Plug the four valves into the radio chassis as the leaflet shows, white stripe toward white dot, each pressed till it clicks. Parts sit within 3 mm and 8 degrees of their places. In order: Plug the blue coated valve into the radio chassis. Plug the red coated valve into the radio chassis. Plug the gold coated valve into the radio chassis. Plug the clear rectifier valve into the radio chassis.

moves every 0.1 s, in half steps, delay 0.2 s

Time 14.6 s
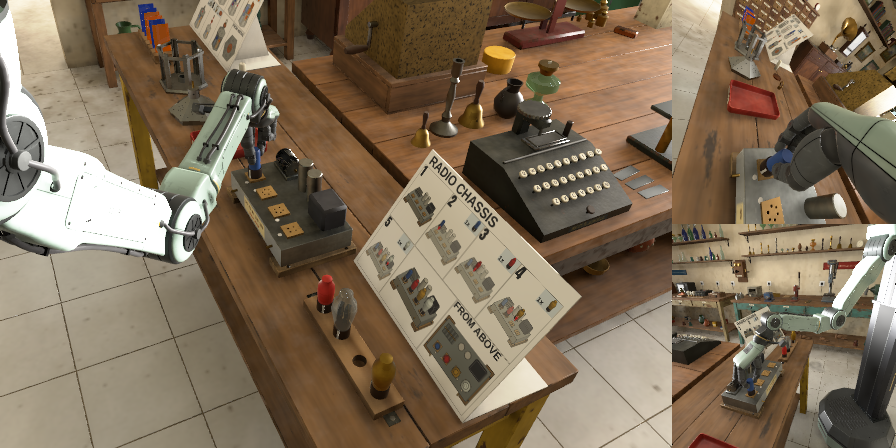C541 R469686523501600503513497599017t519538648i531573649m508575649r486551567e448643409

R498500499
R498496499
R498494499
hold
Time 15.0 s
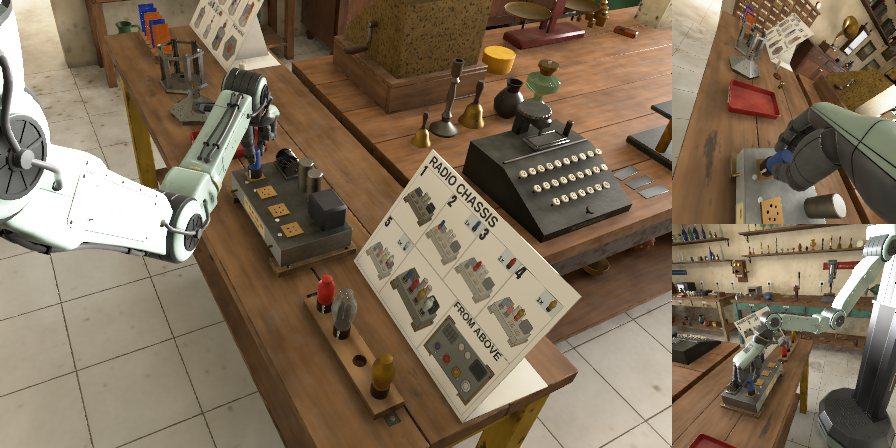C541 R469686523501600502513498599017t519538648i531573649m508575649r486551567e448643409

hold
R500498500t502513496i499495498m500493497
R500500500t500501500i500500501m500499500
Rt500499500i500501500m500501500
hold
R501500498t500500499i500501499m500501499
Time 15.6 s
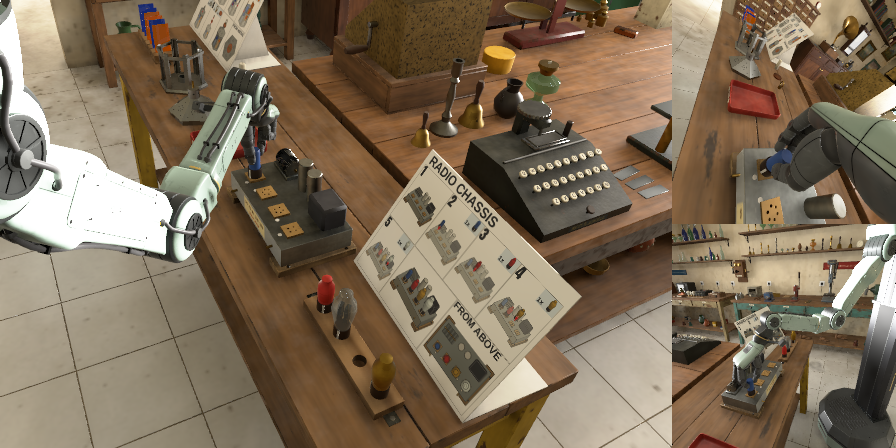C541 R469686523501600502513498599019t519537648i531574650m508576650r486551567e448643409

R501494498t500501500i500499500m500499500
R501472498t500498500i500503500m500503500
R504450493t500493500i500508500m500507500r500499504
R518442466t500489501i499513500m500511500r501497507
R532450436t500489500i500511500m500509500r501497508
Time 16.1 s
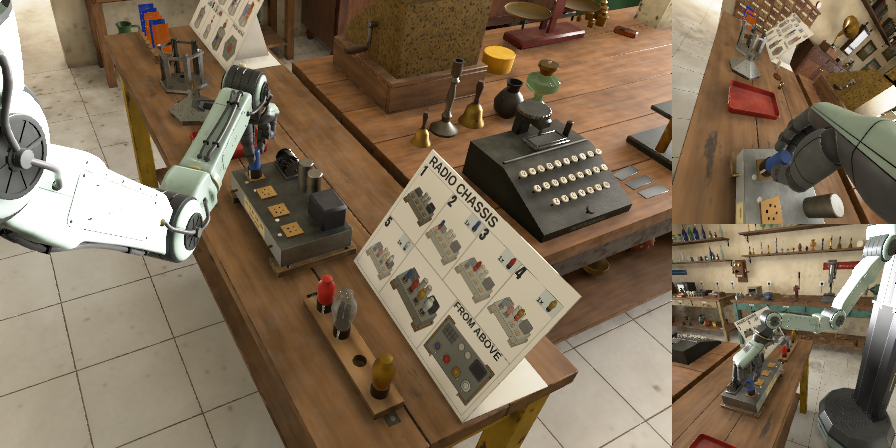C541 R469682523501600502513498599024t519535648i531577650m508579650r486551567e448643409

R543470414r500499507
R549490401498500501500t500497500r500500505
R552502396r500500504
R552502396496500501500
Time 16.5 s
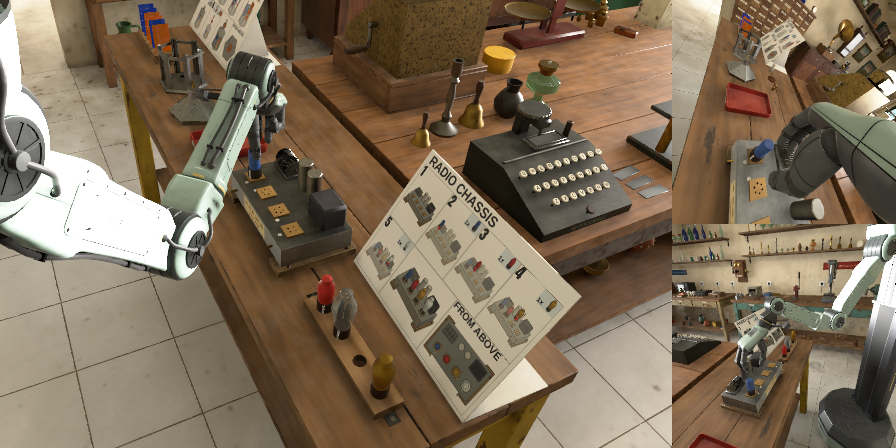C541 R477673508501600503513497599046t519523648i531589650m508589650r486548577e451650398

R552502396
R552502396
R552502396496502501500
R552502396
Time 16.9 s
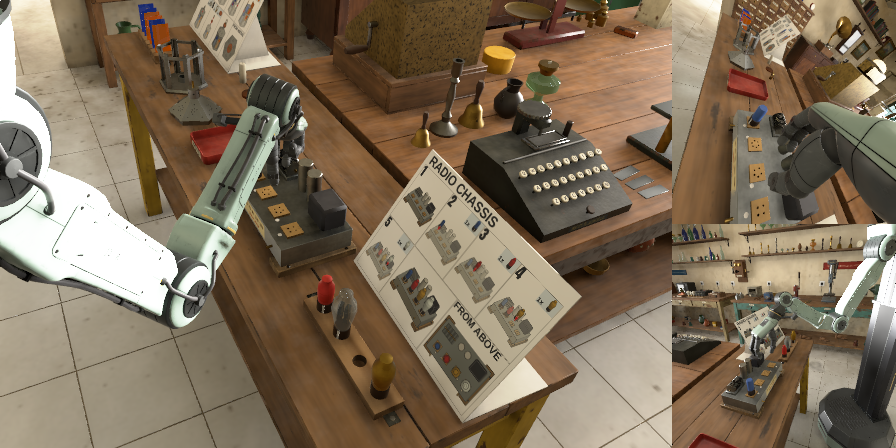C541 R488673485501600502513498599047t519523649i531589650m508589650r487548580e453657384

R552502396
R552500398
R552500396
R552504396
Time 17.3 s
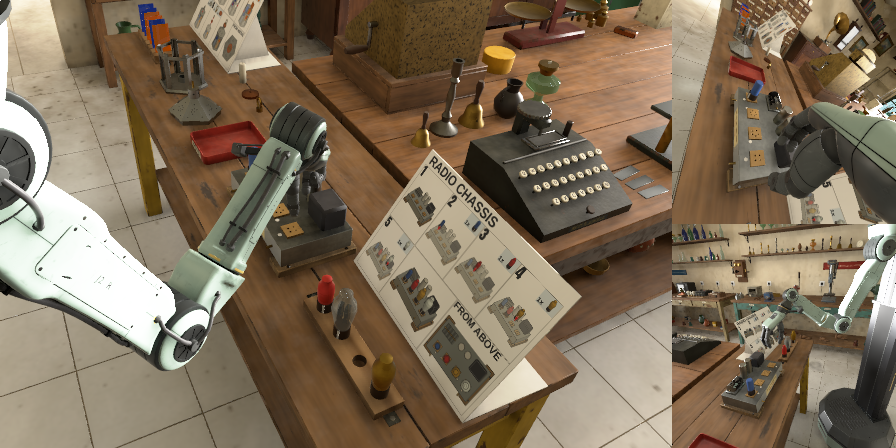C541 R499673462500600501514499599047t519523649i531589650m508589650r487548580e454662372

R548512403496502501500
R542522418
R525534447
R513538477
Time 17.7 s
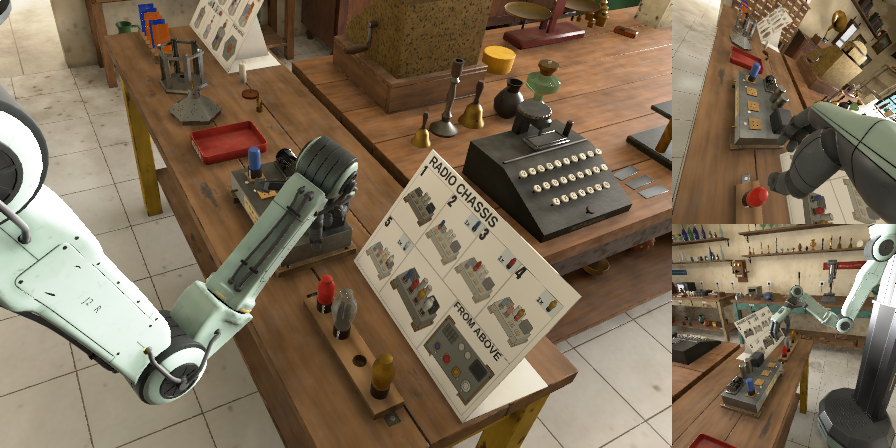C541 R509674440500600501515499599047t519523649i531589650m508589650r487548580e454664362

R504526493
hold
R500502500
hold
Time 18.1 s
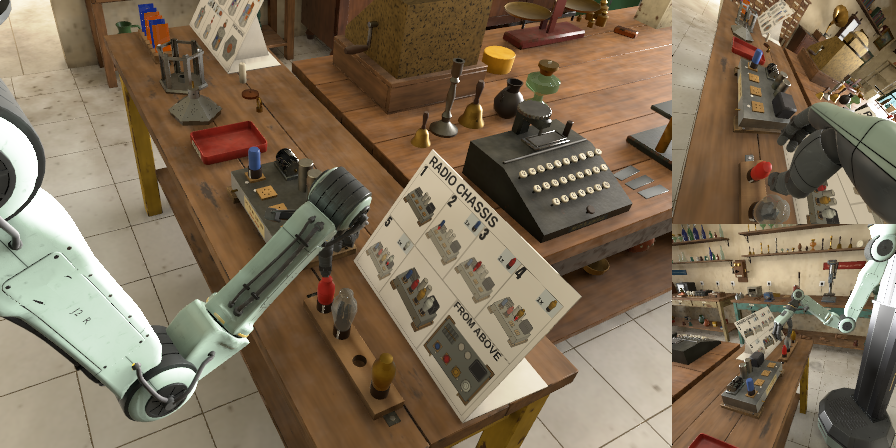C541 R512680435500600500515500599047t519523649i531589650m508589650r487548580e452665360

hold
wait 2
R502526501
R502554501502500501500
R500572500
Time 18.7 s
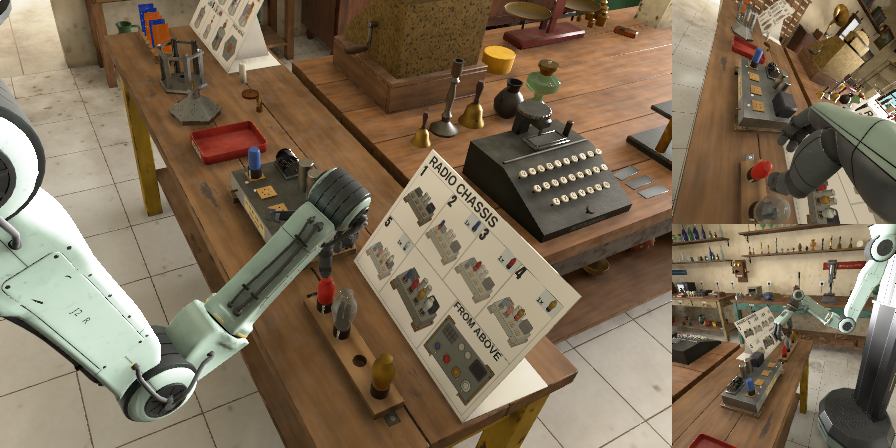C541 R512683435500600499515501599047t519523649i531589650m508589650r487548580e452665359

R500576500
R498564499
R498544499
R500520500
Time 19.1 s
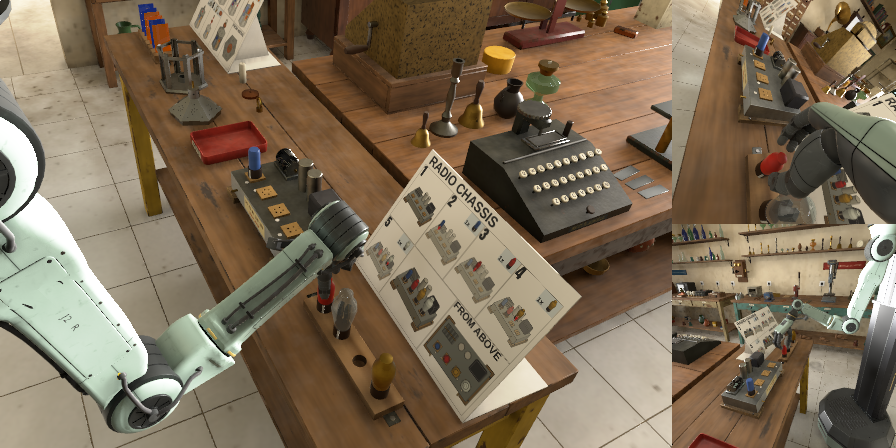C541 R512698435499600500515500599047t519523649i531589650m508589650r487548580e447666356

hold
hold
R500500500t500502500i500499500m500499500
Rt500505500i500496500m500495500
Rt500509500i500492500m500492500
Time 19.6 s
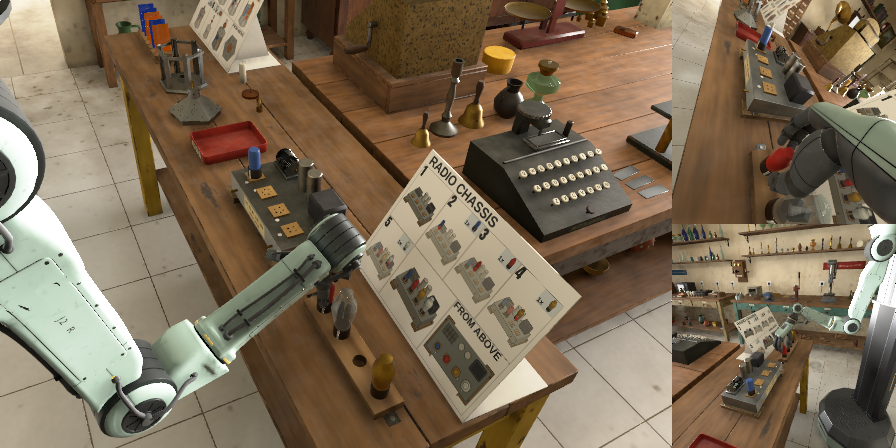C541 R512701435500600500515500599047t519523649i531589650m508589650r487548580e446667355

Rt500511500i500490500m500490500
Rt500511500i500489500m500489500
Rt500499500i500499500m501500500
Rt501508497i499498499m500497498r500500498
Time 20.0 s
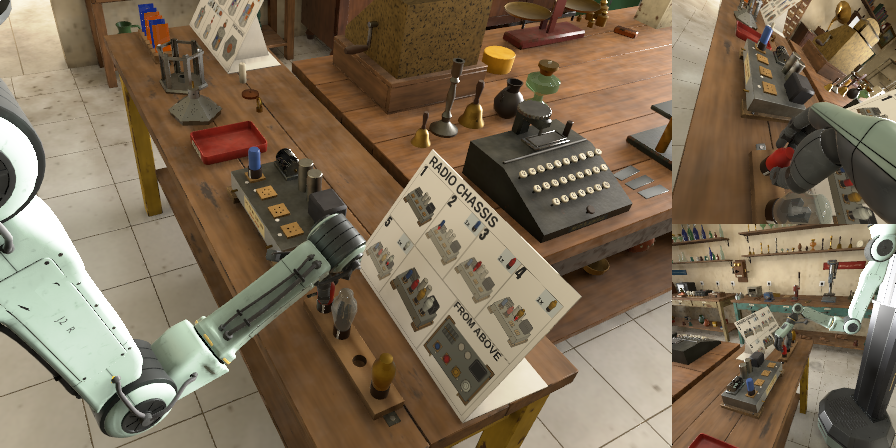C541 R512701435500600500515500599028t519533649i531580650m508580650r487548580e446667355

Rt502520494i498494498m500493496r500500496
Rt503526491i498489497m499488495
Rr500500496
Rt502524492i499486496m499486495r500500497
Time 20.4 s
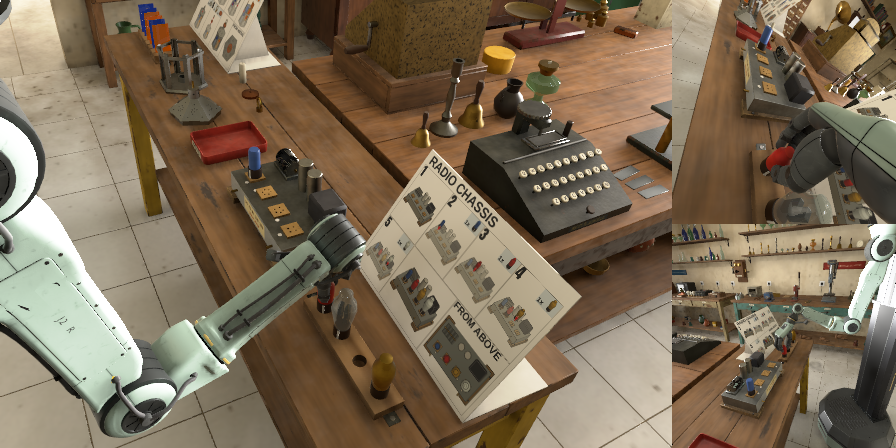C541 R512701435500600500515500599025t520536648i530580650m508579649r487548576e446667355

Rr500500497
Rr500501497
R500496500r500501497
R500480500
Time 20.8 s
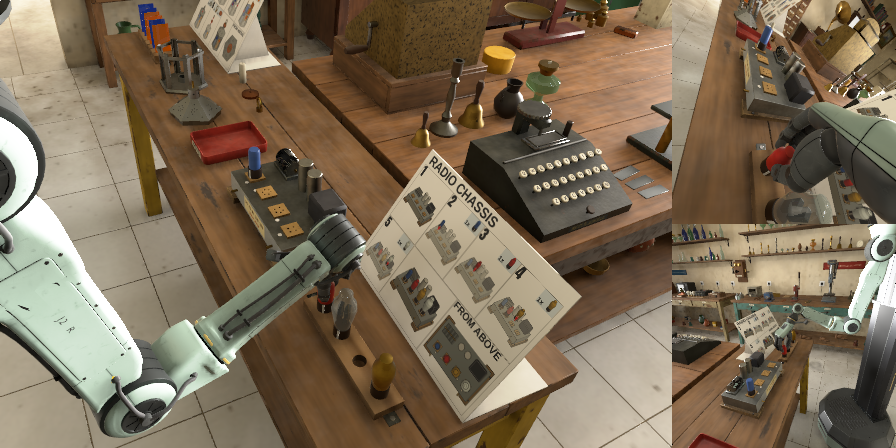C541 R512701435500600500515500599024t520536648i531579649m507579649r487549572e446667355

R500460500r500501497
R500440500
R500426500
R500432500r500502499
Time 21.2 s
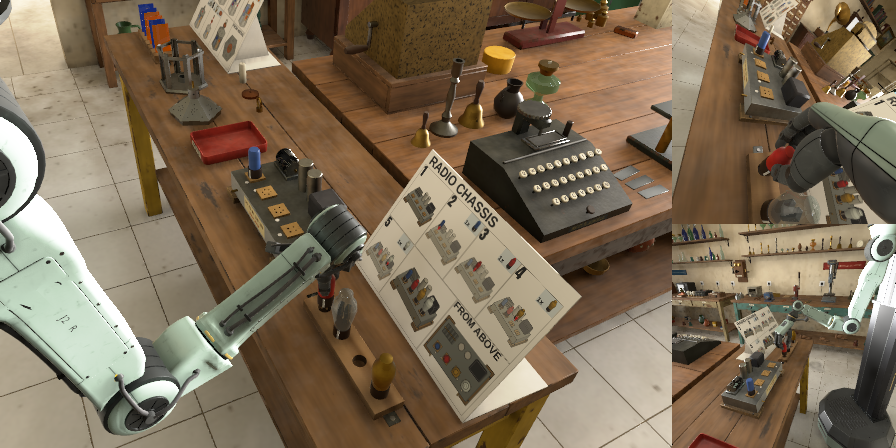C541 R512695435500600500515500599024t520536648i532579649m507579649r487550569e447666356

R500450500
R501472502
hold
R500498500
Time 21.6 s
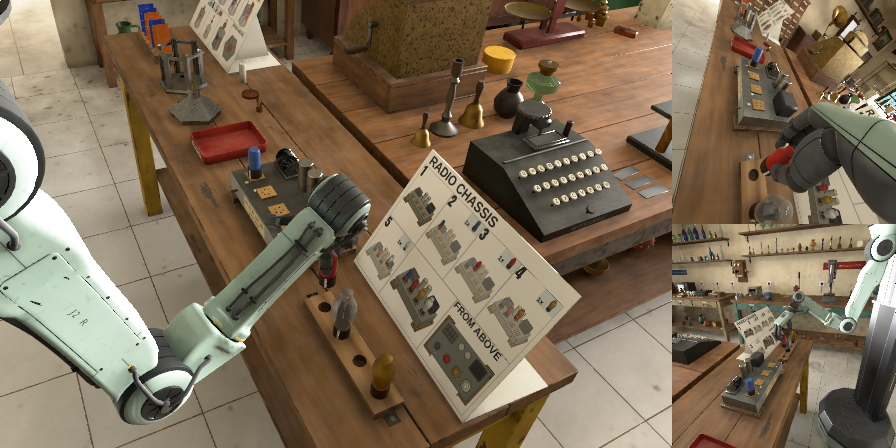C541 R512681435500600500515500599024t520536648i532579649m507579649r487552568e452665359

hold
hold
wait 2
R491496518500512500500
R481494538500528500500
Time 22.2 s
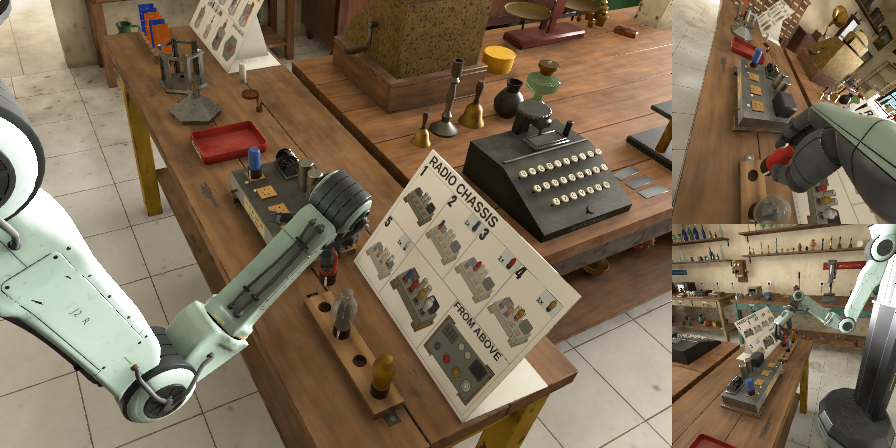C541 R512681435500600500515500599024t520536648i532579649m507579649r487552568e452665359

R471496558500542500500
R462498575501550498500
R458500582501554498500
R458500582501558498500
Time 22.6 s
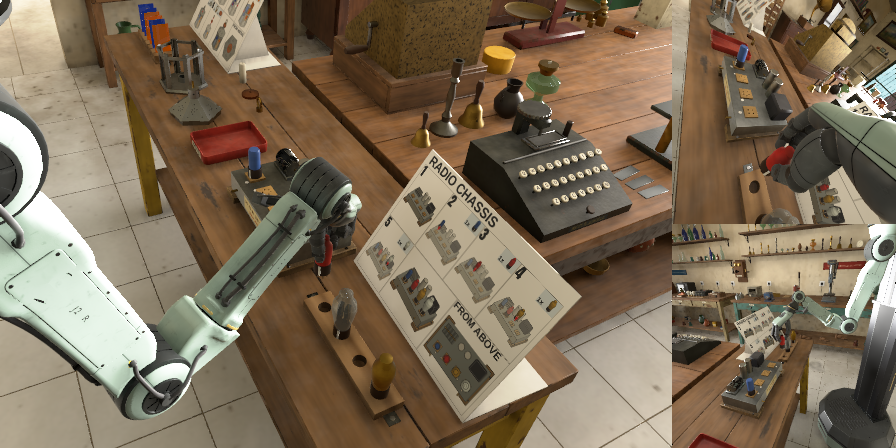C541 R508680445499600500538500592024t520536648i532579649m507579649r487552568e448665362

R458500582501558498500
R458498584503558497500
R457500586503558497500
R457500586501558498500
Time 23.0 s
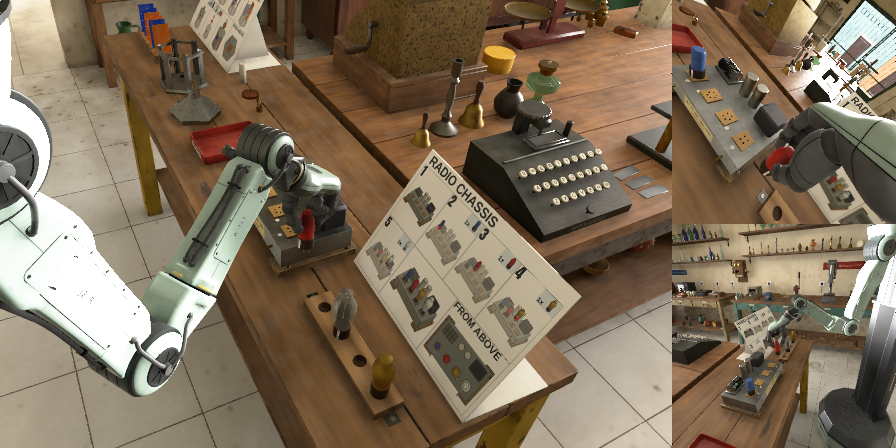C541 R499680463500600500574500567024t520536648i532579649m507579649r487552568e445663373

R458500584501558498500
R460498582502556499500t501523492i497487496
R463498573502550499500
R468498564502544499500
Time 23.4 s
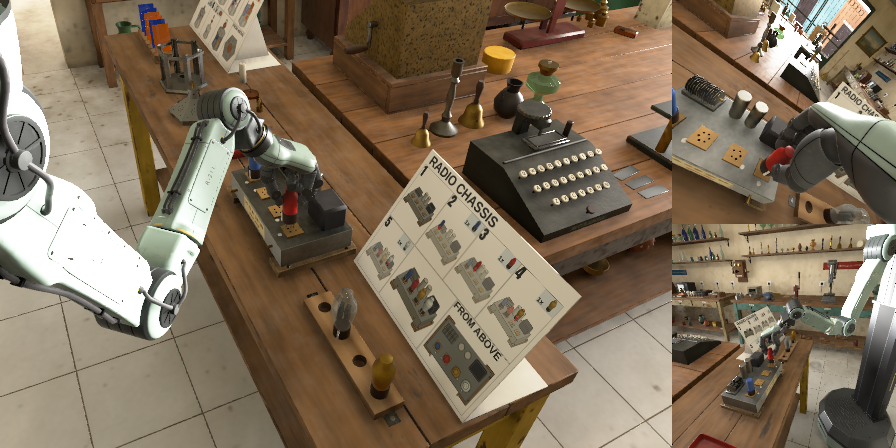C541 R490681482502600500596498528023t520536648i532579649m507579649r487552568e442655394

R471500560502542501500
R474498555502538501500
R476498547500532500500
R477500543500528500500
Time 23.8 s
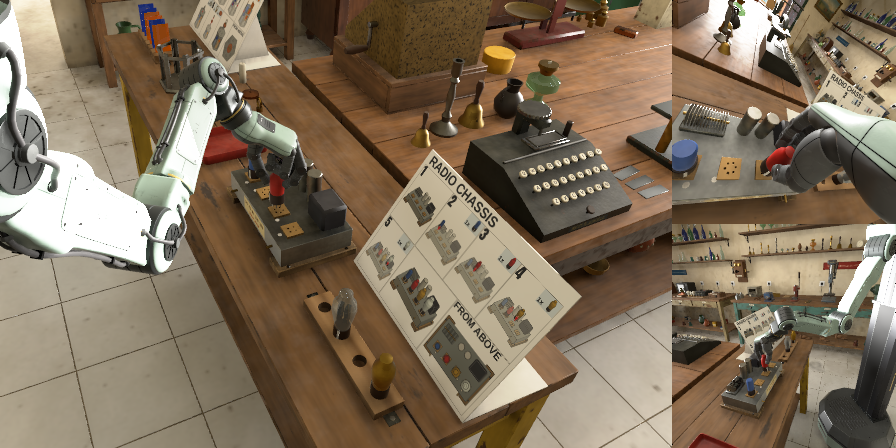C541 R483681496503600501600497494024t519536648i531579649m507579649r487552568e439642412

R481500538502526499500
R485506531502522501500
R488512521502516501500
hold
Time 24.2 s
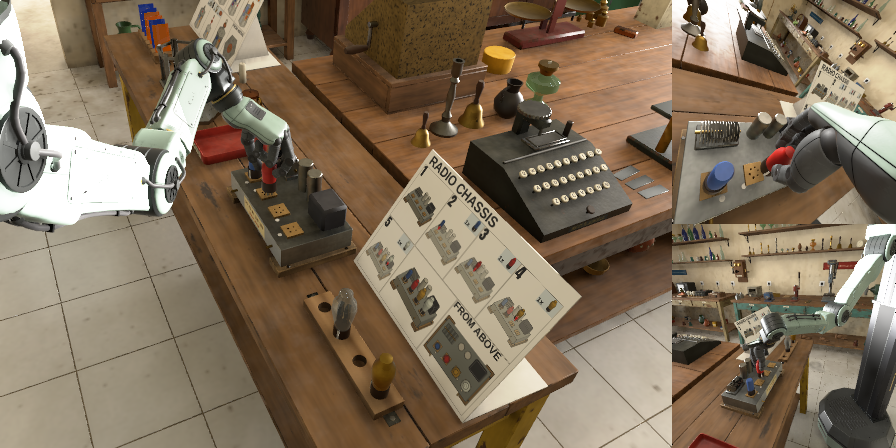C541 R479681505504600500597496474024t519536648i531579649m507578649r487552568e438631423

hold
hold
hold
hold
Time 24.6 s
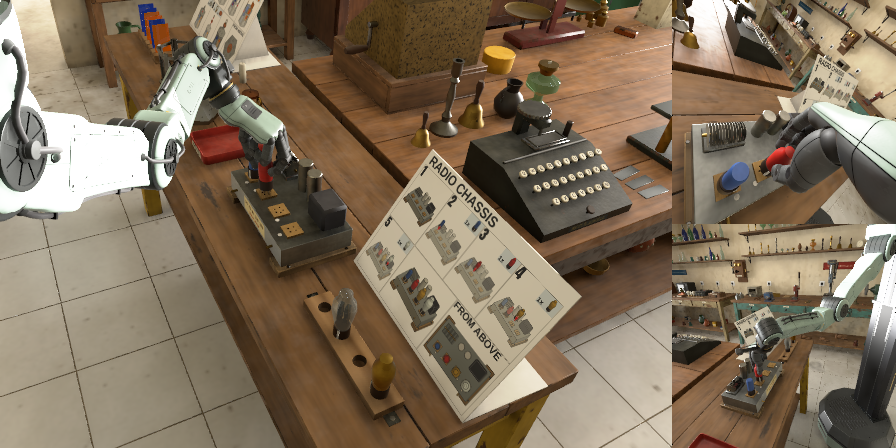C541 R477682507504600501595497468024t519536648i531579649m507578649r487552568e438625427

hold
hold
R501500502500498500500
R501502504500496500500t500523493m501487495
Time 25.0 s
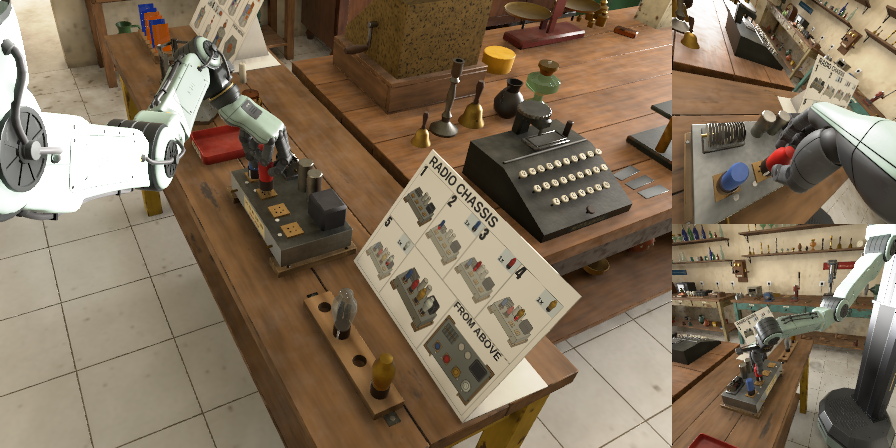C541 R477682507504600501595497468024t519536648i531579649m507578649r487552568e438625427

hold
R499502502
R500504500
R500504500
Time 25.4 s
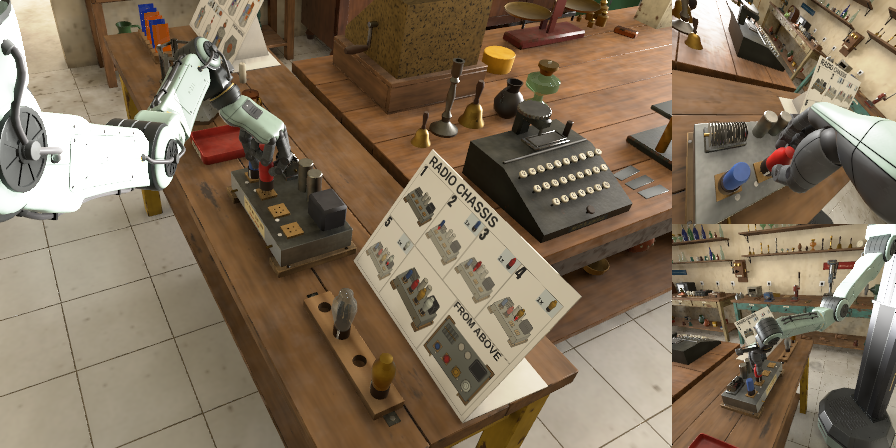C541 R477683508504600501595497469024t518535648i531578649m508578649r487552568e438625427

R500504500t503524492m500488495
R500504500
R500506500
R500508500
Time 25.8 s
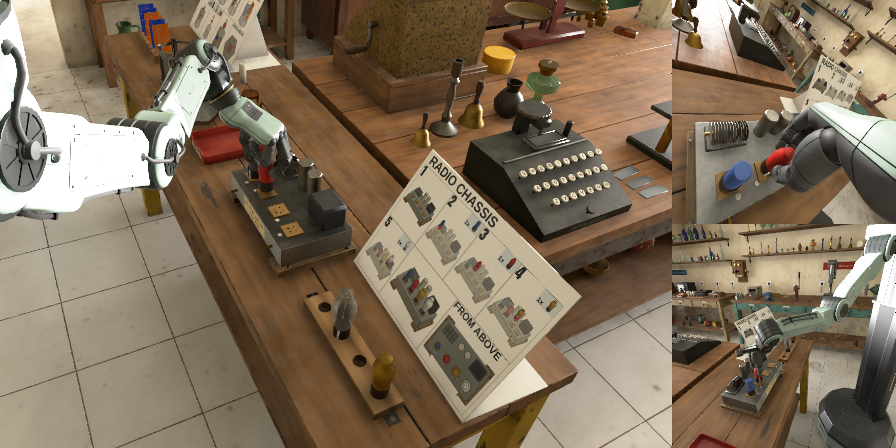C541 R477684508504600501595497469024t518535648i531578649m508578649r487552568e438625427

R500508500
hold
R501506498
hold
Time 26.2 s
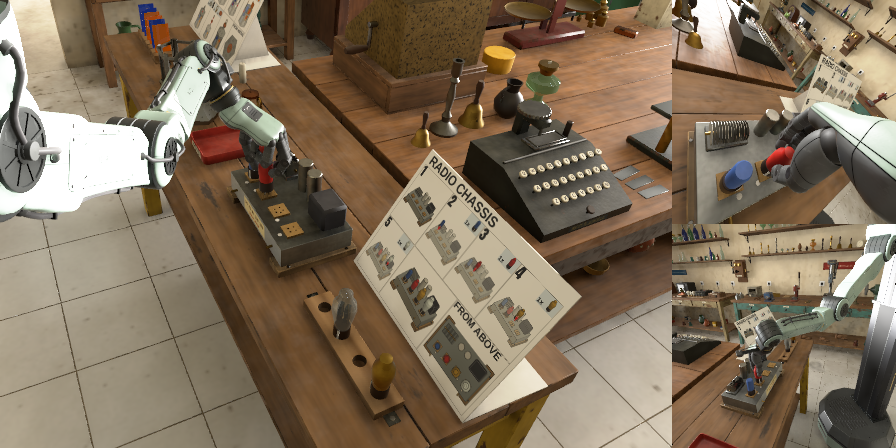C541 R477684508504600501595497469024t519535648i531578649m508578649r487552568e438624427

R501506498
R500510500
R500516500
R501520498
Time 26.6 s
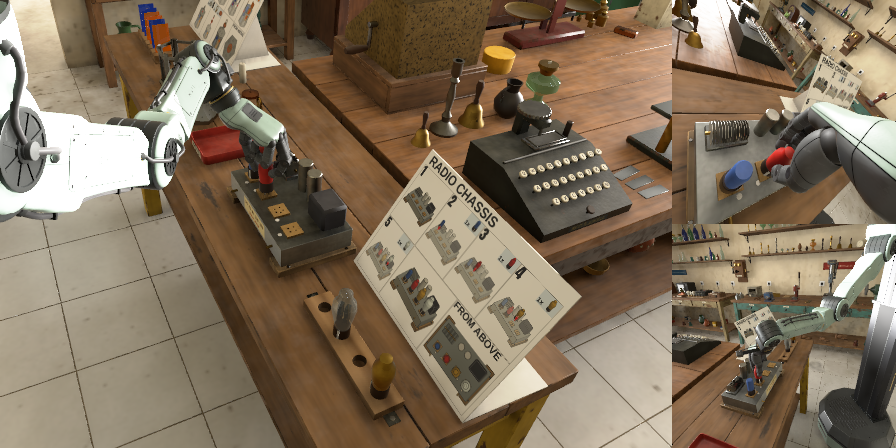C541 R477685508504600501595497469024t519535648i531578649m508578649r487552568e438624427

R501524498
R501528498
R501530498
R501526498
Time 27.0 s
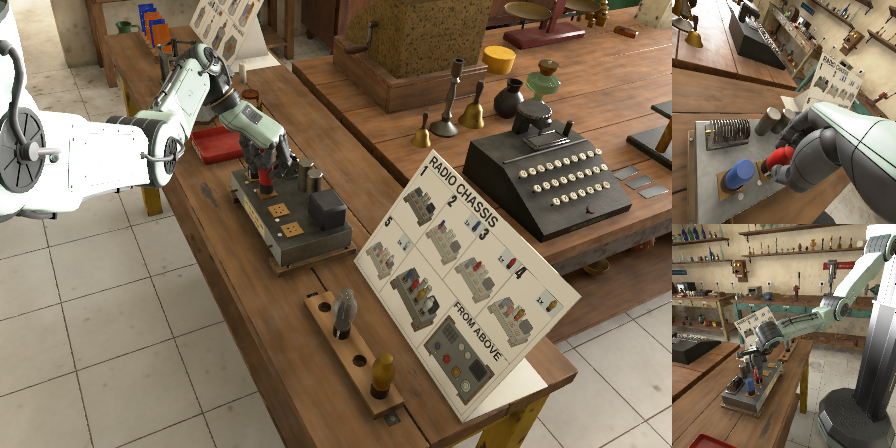C541 R477686508504600502595497469024t519535648i531578649m508578648r487552568e438624428

R501522498t503525492i498489497m499488496
R501516498
R501508498
R501502498
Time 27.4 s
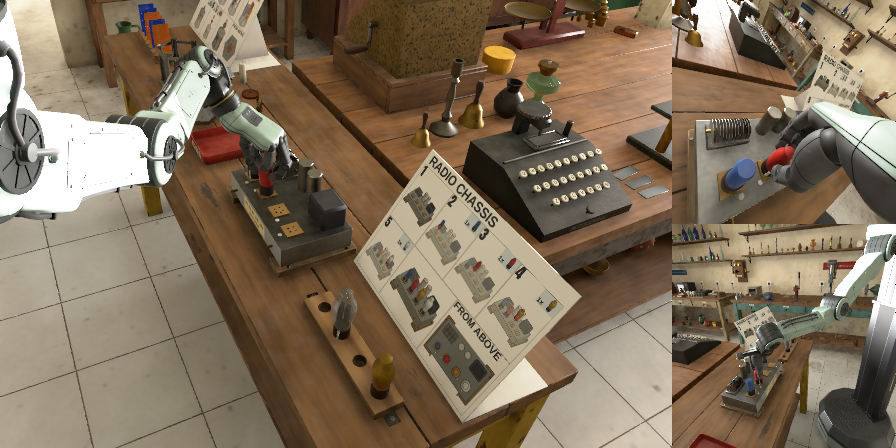C541 R477687508504600502595497469024t519535648i531578649m508578648r487552568e438624428

R501496498
hold
hold
R500498500t502519495i499491498m500491497
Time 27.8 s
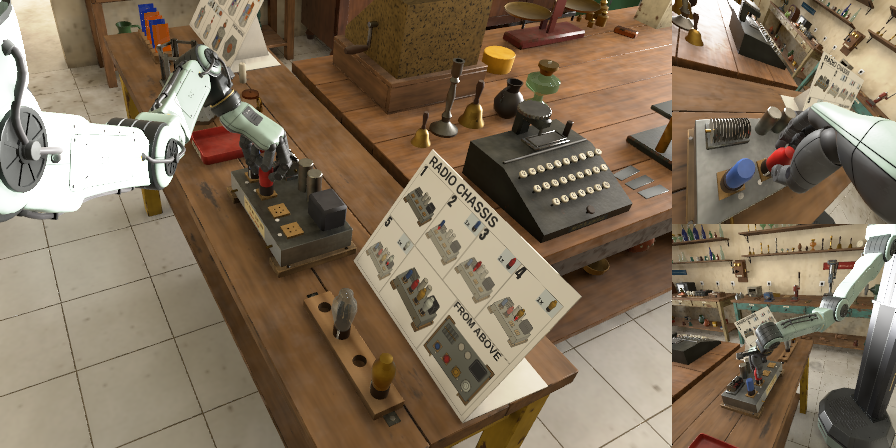C541 R477687508503600501595497469024t519535648i531578649m507578649r487552568e438625427

R500500500t501506498i500497499m500497499
Rt500499500i500501500m500500499
Rm500501500
R500498500i499501500
R500492500t500499500m500501500
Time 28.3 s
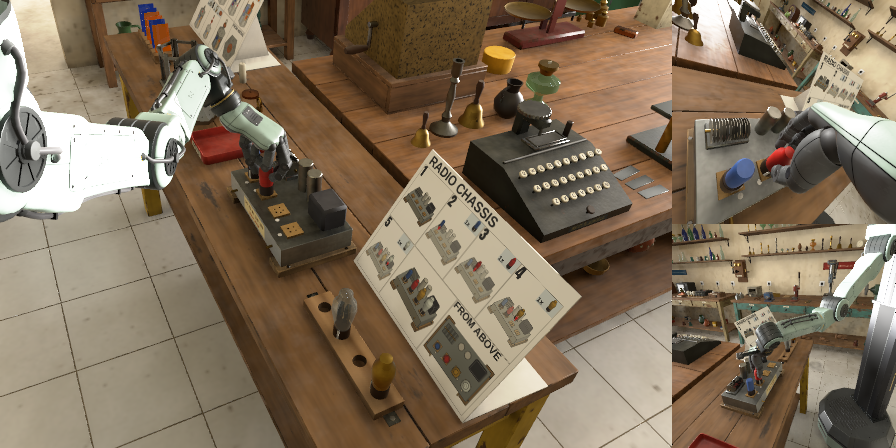C541 R477687508504600501595497469027t519533648i531580650m507580649r487552568e438625427

R498472499504500495500t500497500i500503500m500503500
R499452496507500491500t500498500i500502500m500502500r500500501
R509450476504500493500t500495500i500505500m500505500r500499502
R521456456504502495500t500492500i500507500m500507500r500498506
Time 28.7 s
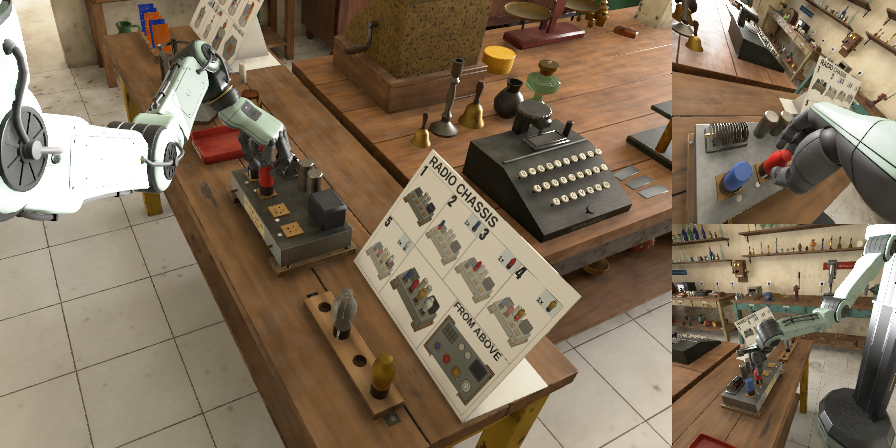C541 R477682508506600503595495469031t519531648i531582650m507582649r487552568e437626427

R529470442504502495500t501489500i500510500m501510500r500499506
R538486425501504496500r500499507
R541498414501504496500r500499506
R545502405504504495500r500498504
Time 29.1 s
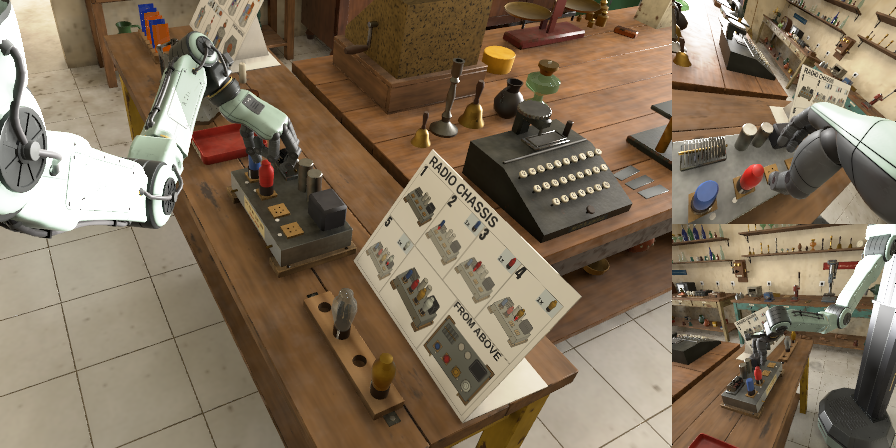C541 R483673496510599506594492468052t519521648i531592650m508592649r487550575e438639415

R550504396504504495500r500499502
R553504394502504494500
R553502394501504496500r500500501
R551502394501504498500
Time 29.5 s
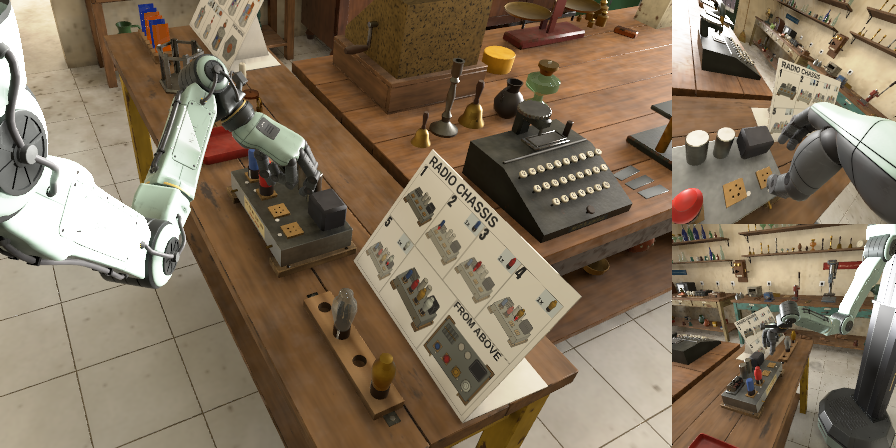C541 R494673474514599510593490465054t520519648i531593650m508593649r487548579e441653397

R551502394500506500500
R553502394498506501500
R555502395495504503500
R554502397495504505500
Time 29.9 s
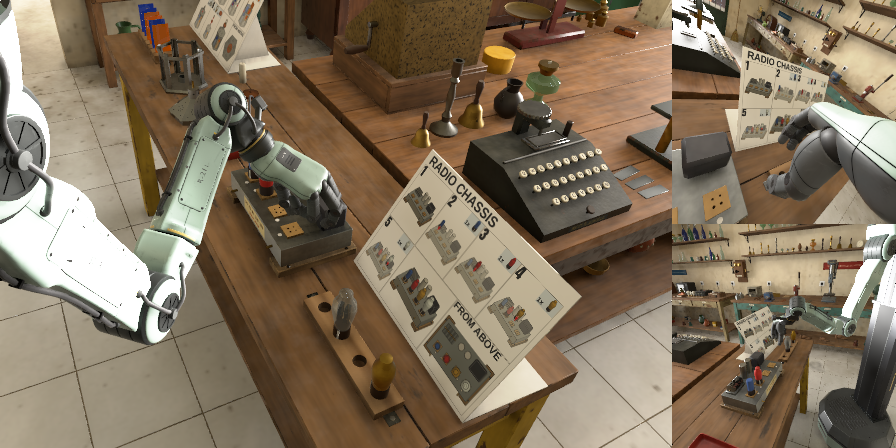C541 R505673451514598510592491462055t520519648i531593650m508593649r487548580e443661381

R552502396494504507500
R552502398494504507500
R554500397494506507500
R554500397494506507500
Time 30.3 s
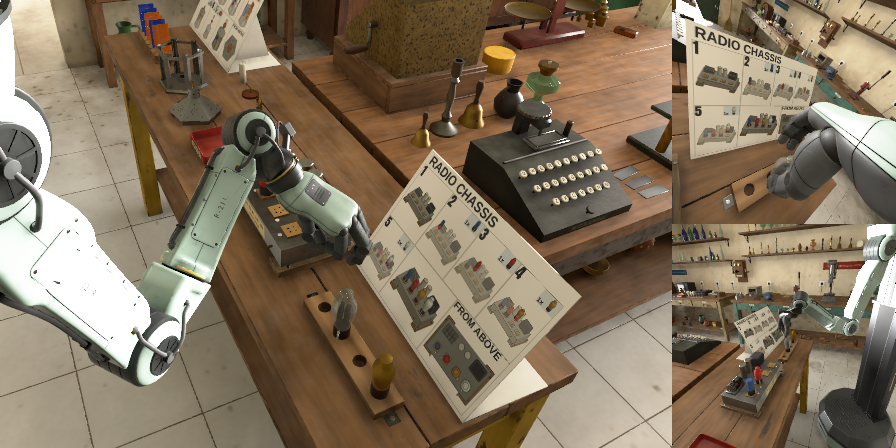C541 R517674428509599507592494460055t520519648i531593650m508593649r487548580e445664369

R552502398495504505500
R552500398495504505500
R551504400494504507500
R546522411495504505500
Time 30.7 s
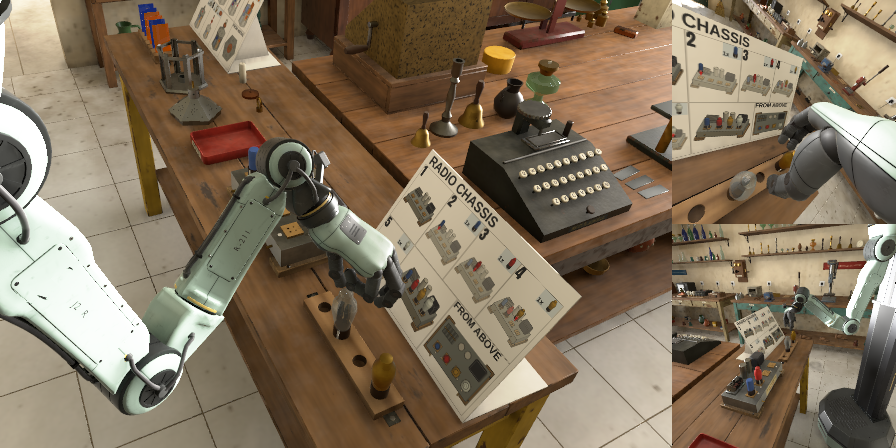C541 R527674408505600504591497458055t520519648i531593650m508593649r487548580e447665362

R537544427495504505500
R523550457495502503500
R509544484
R501528498
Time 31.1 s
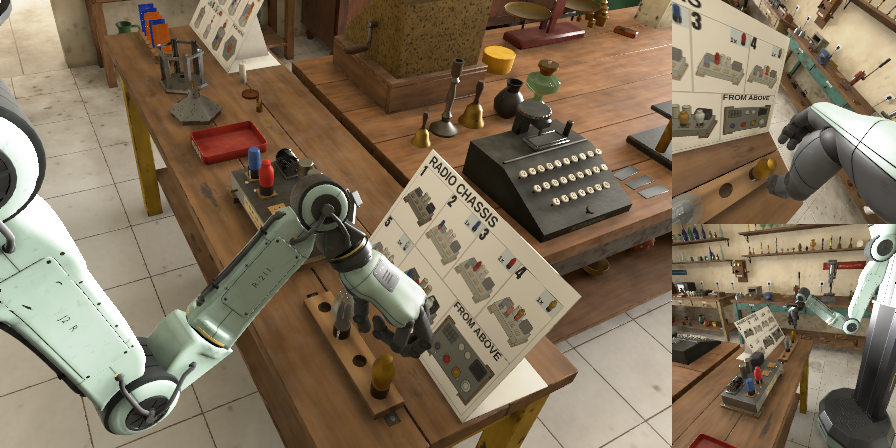C541 R536681389499600501590501456055t520519648i531593650m508593649r487548580e446666355

hold
hold
hold
hold
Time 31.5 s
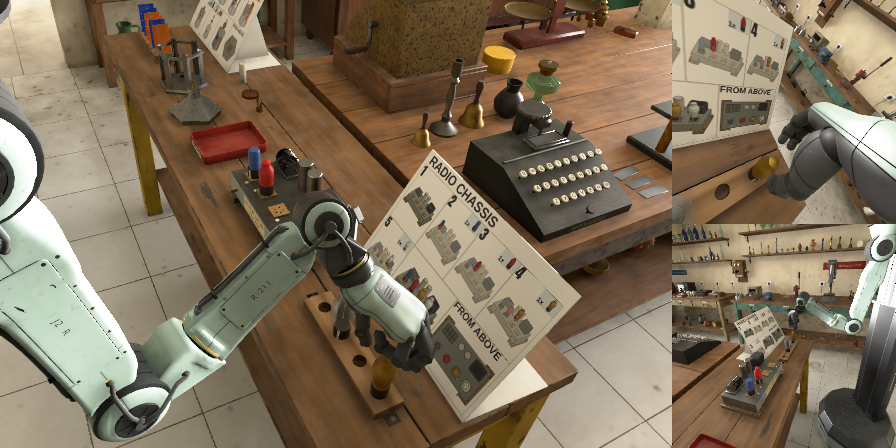C541 R536685389500600500590500456055t520519648i531593650m508593649r487548580e445667354

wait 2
R501518502
R501538504
R499548502
R500548500
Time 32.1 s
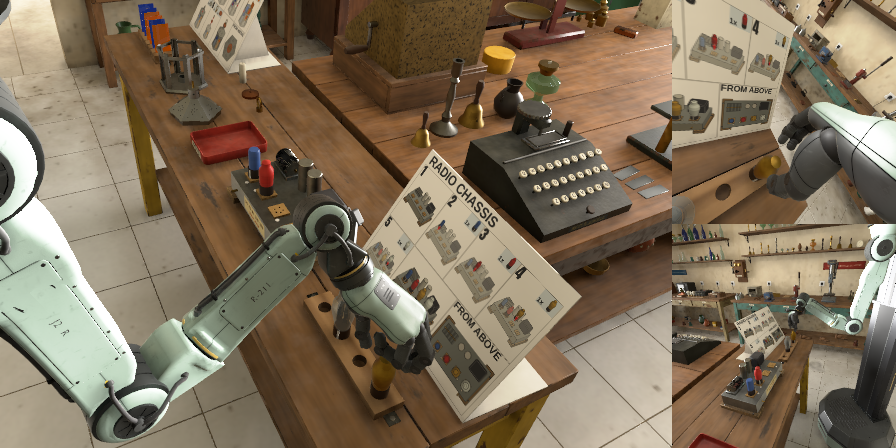C541 R536689389500600500590500456055t520519648i531593650m508593649r487548580e444667353

R500540500
R500530500
R498518499500500500500
hold
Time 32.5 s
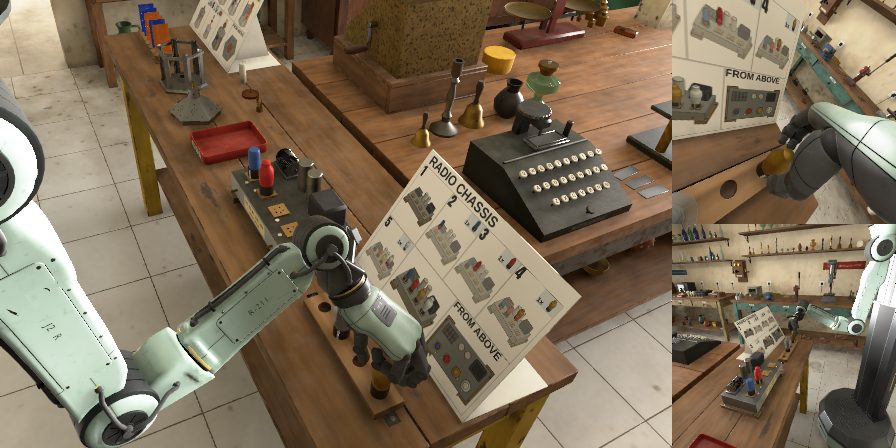C541 R537698389500600500590500456055t520519648i531593650m508593649r487548580e441668351

hold
Rt500501500i500499500m500499500
Rt500505500i500495500m500495500
Rt500508500i500492500m500492500
Rt500510500i500490500m500490500
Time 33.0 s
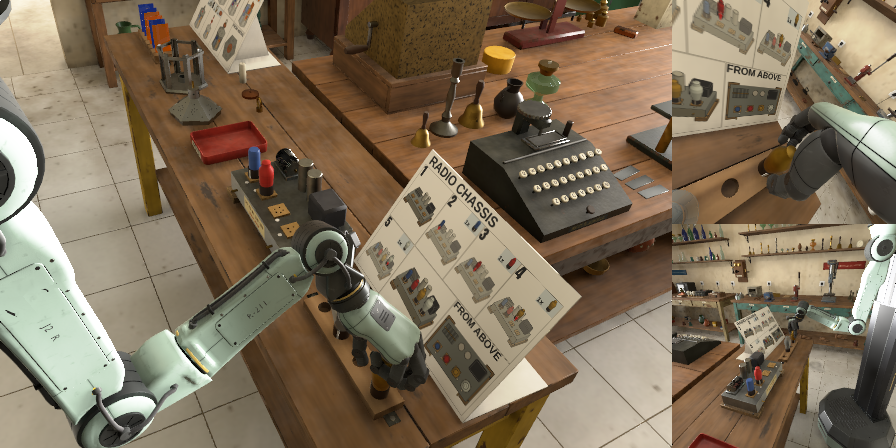C541 R536699389500600500590500456052t520520648i531592650m508592649r487548580e441668351

Rt500510500i500489500m500489500
Rt500509500i500496500m500496500
Rt500502500m500499500
Rt501513497i499495498m500495497r500500497
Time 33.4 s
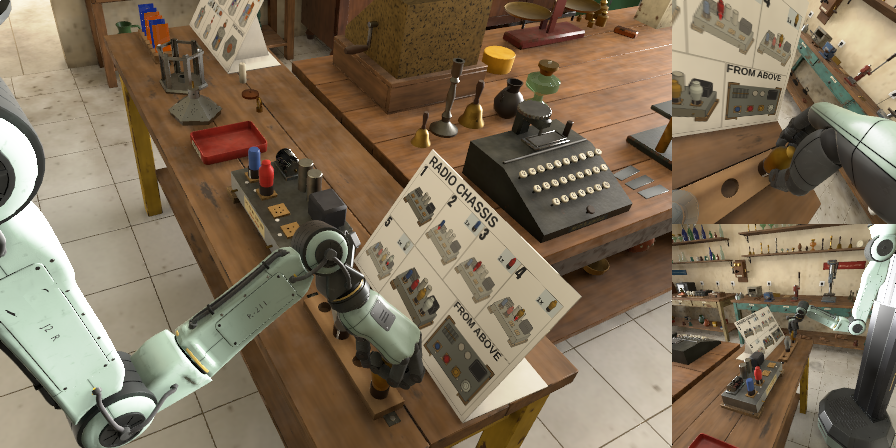C541 R536698389500600500590500456035t520528649i531582650m508582650r487548580e441668351

Rt502522494i498489497m499489496r500500496
Rt502525492i498487496m499488495
Rt502526492i498485496m499486495r500500497
R500496500r500500497
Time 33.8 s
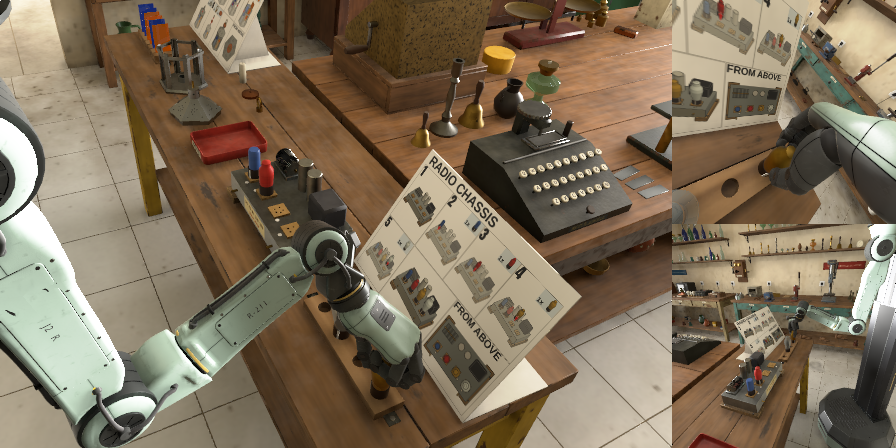C541 R536699389500600500590500456033t520530648i530582650m508582649r487549577e441668351

R502480501r500500497
R502460501r500501497
R500438500m500487496r500501497
R500426500
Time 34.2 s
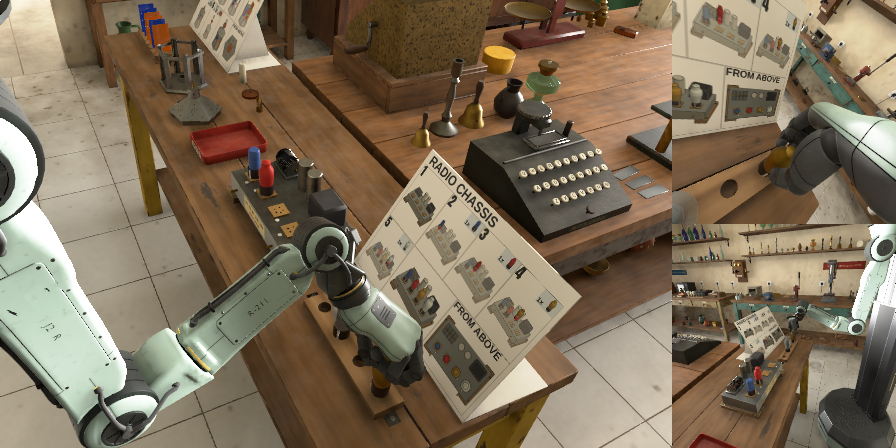C541 R536694389500600500590500456032t520530648i530582650m507582649r487549573e442667352

R499432502r500501497
R500450500
R502472501
Rr500501498
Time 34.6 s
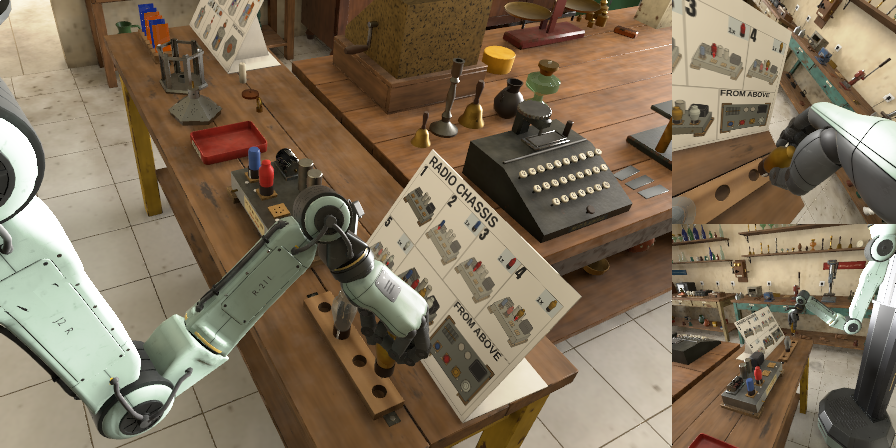C541 R536680389500600500590500456032t520530648i530582650m507582650r487550569e447666355

R500498500
hold
hold
hold
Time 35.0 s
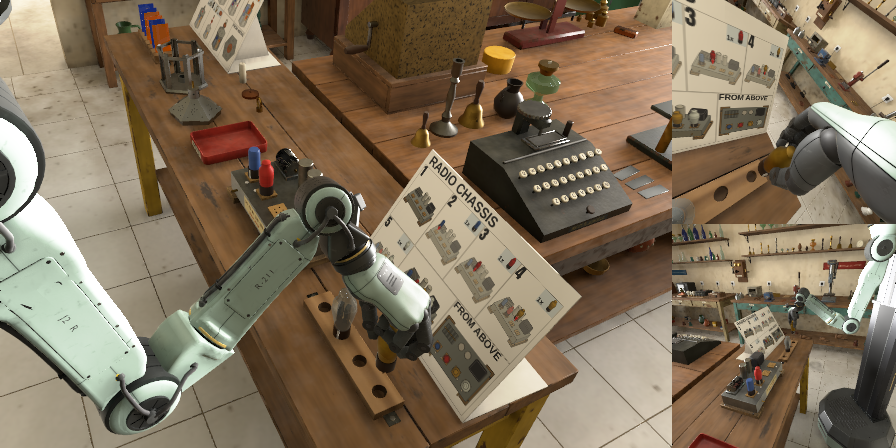C541 R536679389500600500590500456032t520530648i530582650m507582650r487551567e448666356

hold
R499476504
R494448513500494500500
R482434534501482498500
R469434558501468496500
R459450580501456498500
